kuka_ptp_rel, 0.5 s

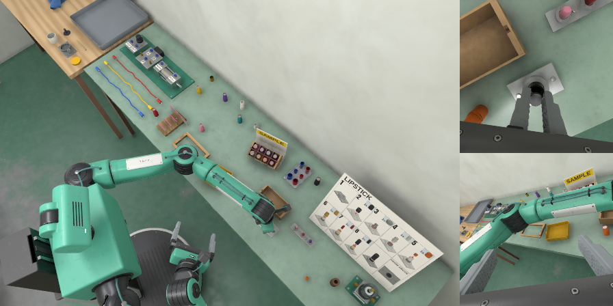R joints 62 54 -12 141 -80 76 48, 391 -155 408, 44 79 -43, 70 -60 -39, 110. L joints 82 -8 -87 56 75 -83 -136, 672 -162 55, 14 -5 -99, -35 -94 0, 16. Torso joints 563. Base. Camera 443 -468 1490, 14 43 -89, 90 -43 -7

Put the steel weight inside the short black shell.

L: PTP_REL {A1 -0.31, A2 -0.66, A3 -0.07, A4 -1.62, A5 -0.15, A6 0.46, A7 -0.89}
L: GRIP(0.0)
